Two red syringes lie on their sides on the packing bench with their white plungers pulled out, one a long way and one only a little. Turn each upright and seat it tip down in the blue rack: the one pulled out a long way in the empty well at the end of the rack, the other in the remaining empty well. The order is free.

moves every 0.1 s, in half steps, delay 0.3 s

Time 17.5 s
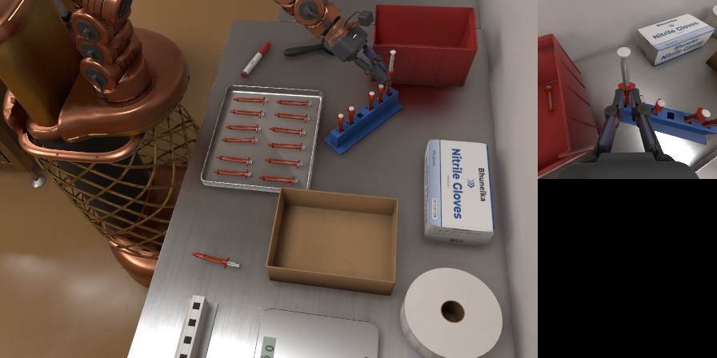C556 R545707460571552452444500417009e457644519

hold
R500494500
R500488500
R500486500
R500488500
R500492500
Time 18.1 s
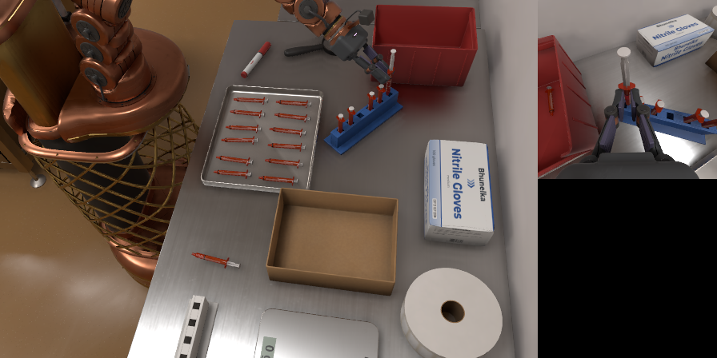C556 R545707460571552452444500417009e457643518

hold
hold
hold
R499504498
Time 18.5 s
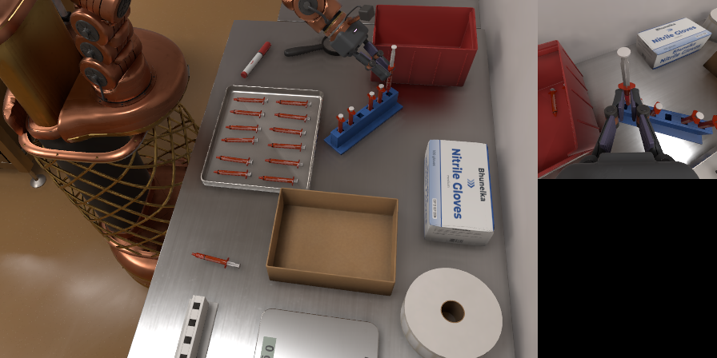C556 R545704460571552452444500417009e456641518

R499508498
R498510499
R498510499
R500510500
R500510500501500502500
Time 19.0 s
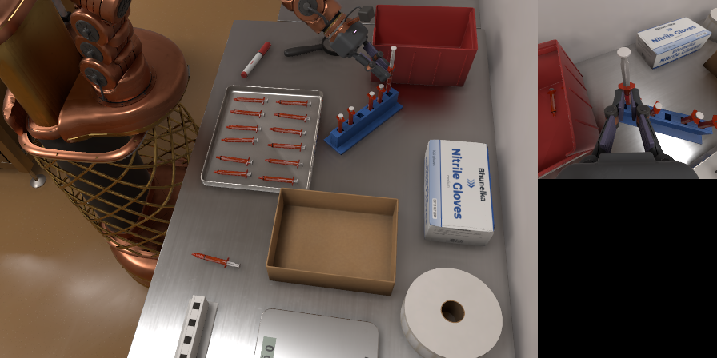C556 R545705460571552452444500417009e456642518

R500512500
R501512498
R500512500
R500498500
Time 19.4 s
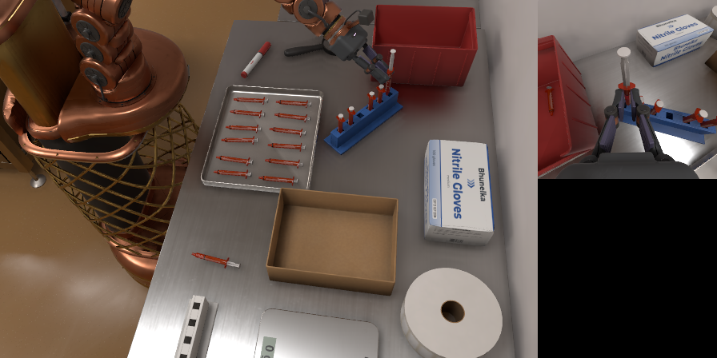C556 R545707460571552452444500417009e457643518

hold
R501496498
hold
hold
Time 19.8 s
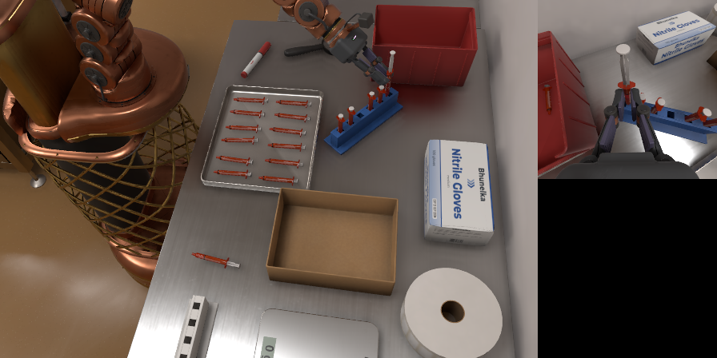C556 R545708460570553452444500417009e457644518

hold
R500492500
R498486499
R498484499
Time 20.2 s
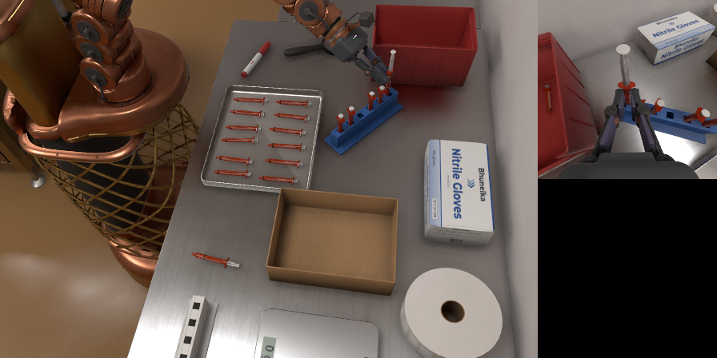C556 R545708459570553453444500417009e457643518

R500488500
R502492501
hold
hold
